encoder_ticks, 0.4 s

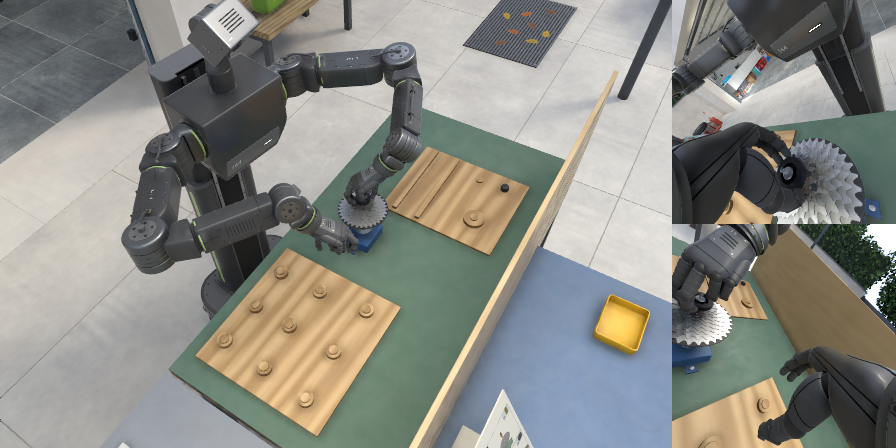R joints 100 47 -91 112 -98 60 -151, 513 -91 212, 0 0 -100, 76 65 0, 60, tips 12 3 105, 20 76 105, 5 76 105, -8 34 55, -18 33 50. L joints 102 42 -101 98 135 -74 -77, 438 97 175, -1 -1 -100, 58 81 -2, 39, tips 12 -13 104, 20 -65 105, 4 -65 105, -9 -36 47, -18 -35 43. Torso joints 717. Base. Camera 1067 -626 1259, -45 44 -78, 74 67 -4
3188,2584,1016,3323,935,2735,328,60,12,3,105,20,76,105,5,76,105,-8,34,55,-18,33,50,3206,2522,894,3166,3585,1204,1170,39,12,-13,104,20,-65,105,4,-65,105,-9,-36,47,-18,-35,43,717,0,0,2048

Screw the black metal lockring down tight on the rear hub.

3188,2584,1015,3323,935,2735,328,59,13,4,105,20,76,105,5,76,105,-8,34,55,-18,33,49,3205,2522,894,3166,3585,1205,1170,48,13,-8,104,20,-69,105,5,-69,105,-9,-35,52,-18,-34,47,717,0,0,2048
